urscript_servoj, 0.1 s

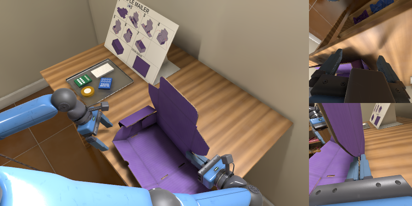R joints 23 32 33 68 -106 60, 532 -191 56, -2 98 -21, 100 1 -2, 6. L joints -21 -23 125 11 -78 159, 348 71 43, 31 -31 -90, 66 75 -3, 94. Torso joints 657. Base. Camera 203 -388 774, 41 49 -77, 76 -64 0
servoj([0.4016, 0.5573, 0.5721, 1.1881, -1.8424, 1.0467]) # right
rq_move(238) # right
servoj([-0.3602, -0.3998, 2.1818, 0.1892, -1.3624, 2.7837]) # left
rq_move(1) # left
set_torso([0.657])
set_base([0.000, 0.000, 0.0000])

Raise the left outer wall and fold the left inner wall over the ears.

servoj([0.4007, 0.5549, 0.5806, 1.1825, -1.8403, 1.0463]) # right
rq_move(255) # right
servoj([-0.3585, -0.4011, 2.1816, 0.1897, -1.3618, 2.7792]) # left
rq_move(0) # left
set_base([0.000, 0.000, 0.0001])
